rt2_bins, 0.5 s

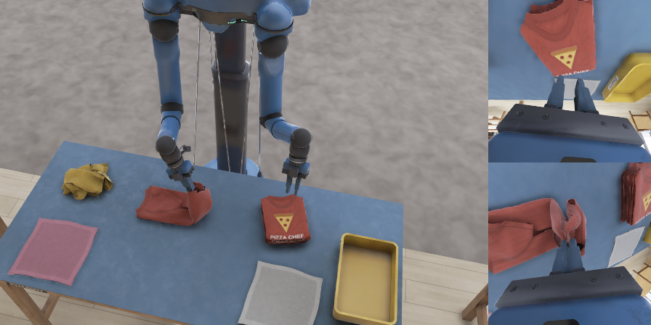R 488 -17 155, 12 40 -91, -4 92 40, 4. L 440 388 201, 42 0 -91, 16 99 7, 23. Base. Camera 1566 435 1691, -63 -14 -77, -23 97 1

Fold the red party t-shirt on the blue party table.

0 128 104 126 139 130 128 248 128 128 128 128 128 128 193 128 128 128
